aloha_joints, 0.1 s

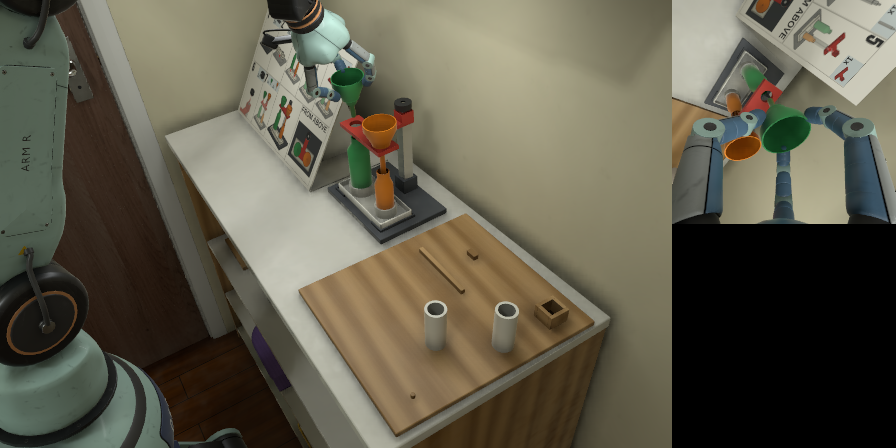R joints -23 9 97 -8 37 15, 529 209 261, 44 16 -88, 87 16 46, 52, tips 0 -31 146, 30 17 146, -31 17 146. Torso joints 213. Base. Camera 116 -603 714, 31 70 -65, 87 -48 -11
[-0.394, 0.164, 1.687, -0.136, 0.642, 0.262, 0.37, 0.000, -0.031, 0.146, 0.030, 0.017, 0.146, -0.031, 0.017, 0.146, 0.213, 0.000, 0.000, 0.000]

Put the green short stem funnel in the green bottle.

[-0.397, 0.191, 1.668, -0.152, 0.660, 0.273, 0.26, 0.000, -0.024, 0.143, 0.019, 0.011, 0.143, -0.020, 0.012, 0.143, 0.213, 0.000, 0.000, 0.000]
